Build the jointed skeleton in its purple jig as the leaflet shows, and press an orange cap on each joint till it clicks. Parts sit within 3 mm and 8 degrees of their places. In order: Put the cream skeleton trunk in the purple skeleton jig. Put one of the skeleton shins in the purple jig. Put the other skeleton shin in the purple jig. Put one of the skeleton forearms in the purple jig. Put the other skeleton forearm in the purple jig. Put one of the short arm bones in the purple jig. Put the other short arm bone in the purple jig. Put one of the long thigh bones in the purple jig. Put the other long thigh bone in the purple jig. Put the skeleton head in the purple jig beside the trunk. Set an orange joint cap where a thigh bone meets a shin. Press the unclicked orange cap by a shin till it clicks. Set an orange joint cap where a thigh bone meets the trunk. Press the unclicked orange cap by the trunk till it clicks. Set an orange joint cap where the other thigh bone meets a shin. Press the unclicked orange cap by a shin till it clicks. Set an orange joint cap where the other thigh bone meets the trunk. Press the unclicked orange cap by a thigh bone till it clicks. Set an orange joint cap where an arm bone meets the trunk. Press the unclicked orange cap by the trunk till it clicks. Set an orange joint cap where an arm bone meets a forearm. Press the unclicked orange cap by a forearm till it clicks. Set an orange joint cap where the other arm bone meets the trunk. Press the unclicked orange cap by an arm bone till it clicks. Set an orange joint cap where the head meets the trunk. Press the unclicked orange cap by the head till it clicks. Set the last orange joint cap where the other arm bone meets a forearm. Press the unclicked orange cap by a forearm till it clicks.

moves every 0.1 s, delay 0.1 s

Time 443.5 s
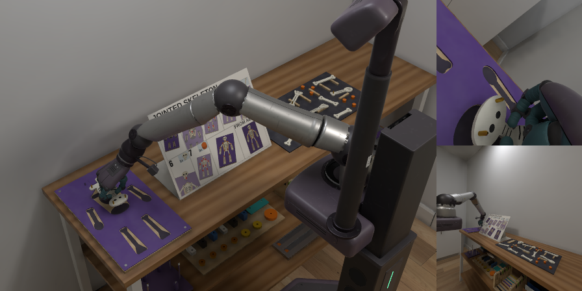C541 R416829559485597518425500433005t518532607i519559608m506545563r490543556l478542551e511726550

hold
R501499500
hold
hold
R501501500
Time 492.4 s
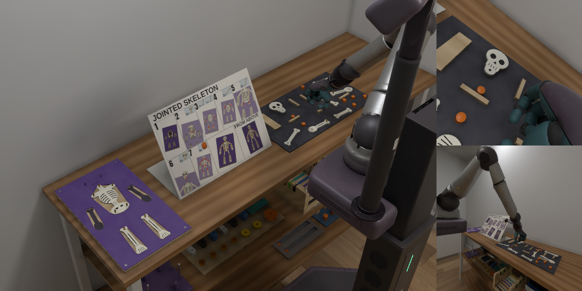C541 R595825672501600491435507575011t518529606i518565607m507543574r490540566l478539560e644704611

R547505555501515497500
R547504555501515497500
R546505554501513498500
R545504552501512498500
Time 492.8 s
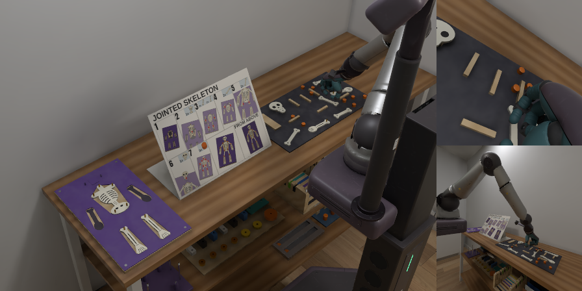C541 R611827690502600492448508585011t518529606i518565607m507543574r490540566l478539560e642709615

R541504547501509498500
R536503540
R528502531501503499500
R521501523
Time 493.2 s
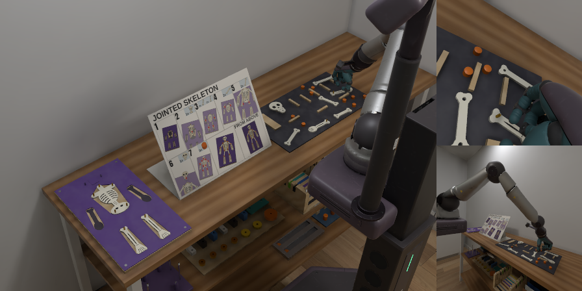C541 R624829706503600492458509590011t518529606i518565607m507543574r490540566l478539560e641717621

R512500513
R506499506
hold
hold
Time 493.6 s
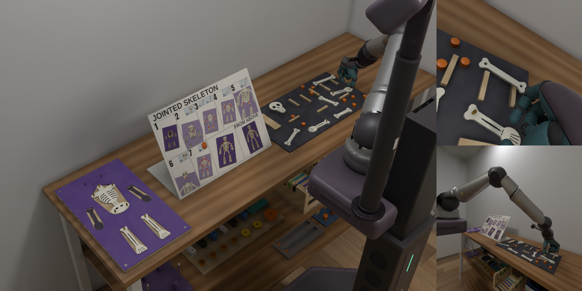C541 R630829712503600492459509591011t518529606i518565607m507543574r490540566l478539560e642722623

R500499499
hold
hold
hold
R498499498
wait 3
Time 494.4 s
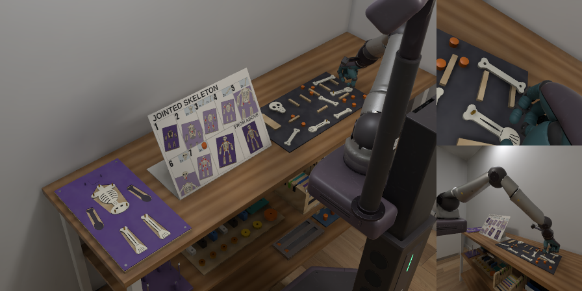C541 R629829712503600492459508591011t518529606i518565607m507543574r490540566l478539560e642722623

hold
R498503500
R495508502500501500500
R492516504
R491521505500501499500
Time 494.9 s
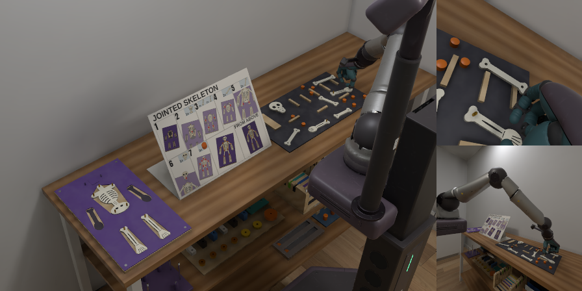C541 R628831713503600492460508591011t518529606i518565607m507543574r490540566l478539560e641723623

R493523504
R496521502
R499517500
R500511499
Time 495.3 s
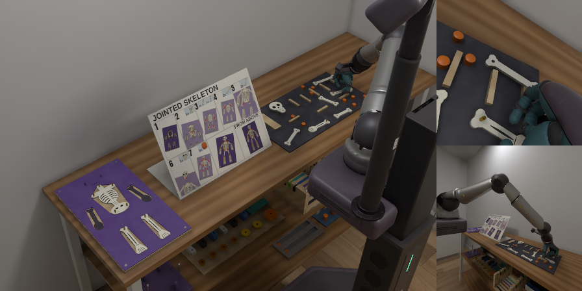C541 R626838714504600492460509591011t518529606i518565607m507543574r490540566l478539560e639728626

R500506499
hold
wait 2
Rt500505500i500495500
hold
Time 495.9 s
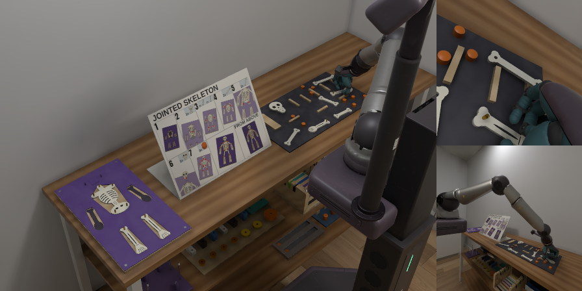C541 R626840715504600492461509591011t518529606i518565607m507543574r490540566l478539560e639730627

hold
Ri501495500
Rt500502500
Rt500498500i501495500
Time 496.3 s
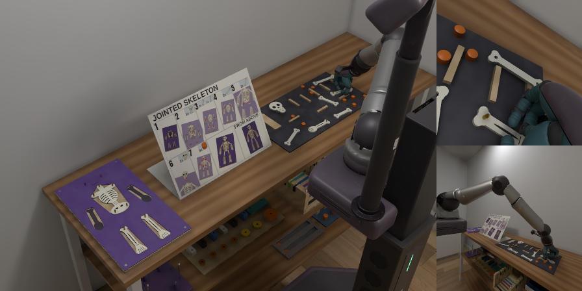C541 R626841715504600492461509591003t518533606i518559608m507543574r490540566l478539560e639730627

Rt500499499i500499499
Rt500502498i500498498m500500498r500500498l500500498
Rt500506498i500497497m500500497r500500497l501500497
Rm500500497
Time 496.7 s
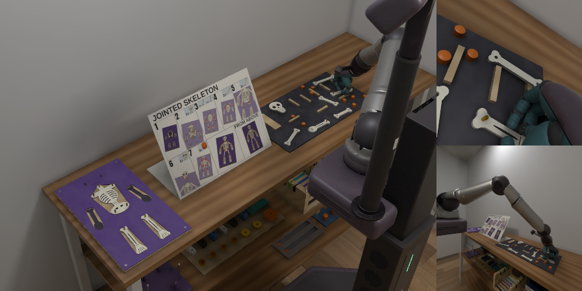C541 R626841715504600492461509591003t518532605i519557607m507543574r490540566l478539559e639730627

R500496499i501494498m500500497r500500497l501501497
R500490499m500500497r500500497
R499480498501501500500m500500497l500500498
R498469495m500500497r500500497l500500498
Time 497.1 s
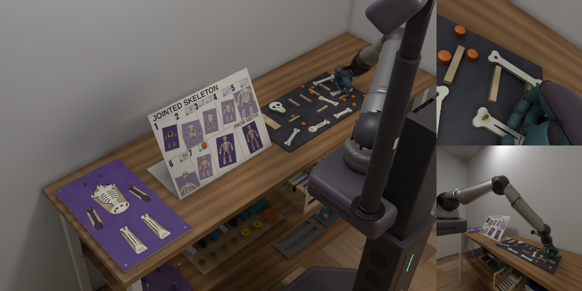C541 R626840715504600492461509591002t518534606i518558608m507544570r490540562l479540555e639730627

R493462487501503501500
R486458474501505501500m500500497r500501497l500501498
R477463460502507501500
R470472447502508501500m500500497r500501498l500501498
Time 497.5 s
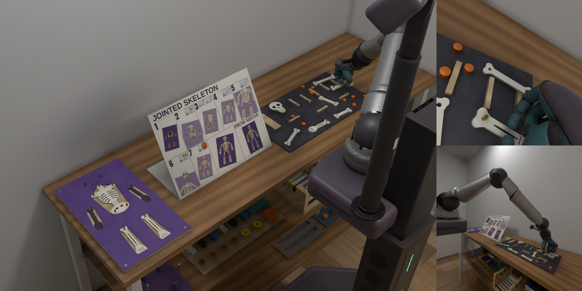C541 R625830711503600493463508593002t518533606i518558608m507544567r490540559l479540553e638719623

R465482439502508501500
R464489435502508501500
R463493433502508501500m500501499r500501499
R462494432502508501500
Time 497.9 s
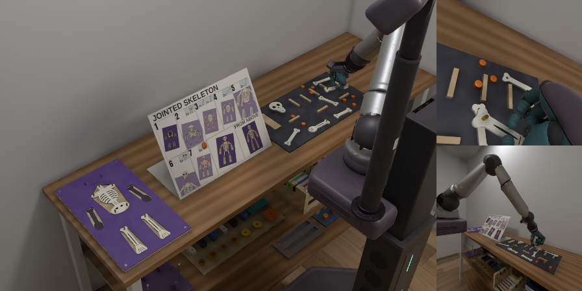C541 R614822694502600496471505596002t518533606i518558608m507544564r490541557l478541551e634703614

R462494432502508501500
R464495434502508500500r499501499e478474481
R467495439502507500500e479479484
R472496447502506500500
